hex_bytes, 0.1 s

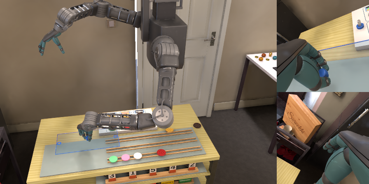R -491 607 1372, 0 100 0, -99 0 -16, 96, tips 15 -12 123, 21 106 124, 4 106 125, -13 107 122. L -291 1006 1097, 0 100 -1, 63 -1 -78, 14, tips 16 -31 124, 24 -59 125, 5 -61 125, -10 -42 57. Base. Camera 1095, 0 54 84, 100 1 0

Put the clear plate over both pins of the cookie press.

8008008008008008000008008008008008008008008008008008008008EC7E37FC800800800FF8800800800800800800800800800800800800800800800
